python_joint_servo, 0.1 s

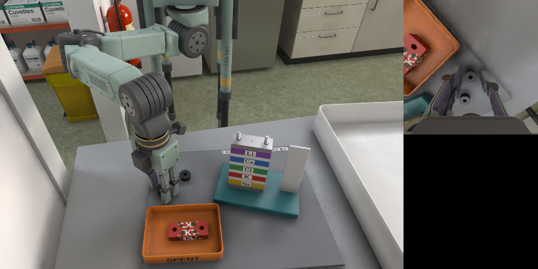R joints 52 100 -81 94 -79 98 -98, 751 -38 29, 0 0 -100, -62 -79 0, 38. Torso joints 588. Base. Camera 1163 66 559, -74 -2 -67, -1 100 -2
arm.servo_j([0.913, 1.753, -1.412, 1.645, -1.375, 1.712, -1.714])
arm.gripper.move(0.038)
torso.move(0.588)
base.move(0.000, 0.000, 0.000)

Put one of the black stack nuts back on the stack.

arm.servo_j([0.912, 1.753, -1.412, 1.645, -1.374, 1.712, -1.712])
arm.gripper.move(0.014)
